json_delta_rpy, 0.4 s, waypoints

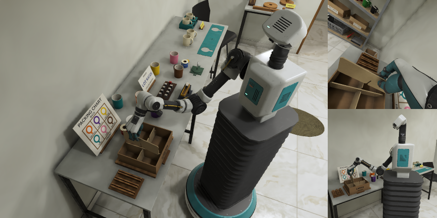R 579 -228 197, 4 3 -100, 88 47 5, 0, tips 15 40 124, 24 51 126, 6 53 125, -10 42 56, -22 42 51. Base. Camera 825 495 1227, -34 -60 -73, -88 48 1

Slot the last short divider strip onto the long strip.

{"arm": {"position": {"x": -0.1, "y": 0.8, "z": 0.2}, "rotation": {"roll": 0.0, "pitch": 0.1, "yaw": 0.0}, "thumb": {"thumb_x": 2.6, "thumb_y": 18.7, "thumb_z": -7.4}, "index": {"index_x": -2.6, "index_y": -10.6, "index_z": -4.3}, "middle": {"middle_x": -0.6, "middle_y": -7.9, "middle_z": -4.0}, "ring": {"ring_x": -0.2, "ring_y": 0.2, "ring_z": -0.1}, "little": {"little_x": 0.4, "little_y": 0.0, "little_z": -0.2}}, "base": {"forward": -55.8, "left": -46.0, "turn_left": 0.0}}
